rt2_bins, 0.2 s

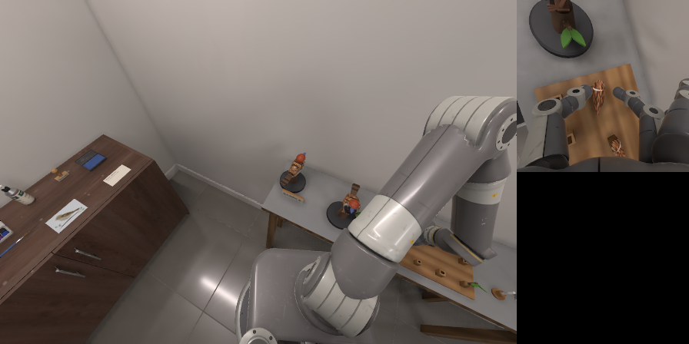R 351 -352 930, 55 18 -82, 67 -68 30, 36, tips 0 -31 176, 30 125 157, 0 28 178, -30 124 157. Base. Camera 12 161 1720, 57 4 -82, 7 -100 0

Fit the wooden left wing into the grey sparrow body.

0 129 126 114 128 128 128 195 128 128 128 128 128 128 128 128 128 128 128 128 128 128 128
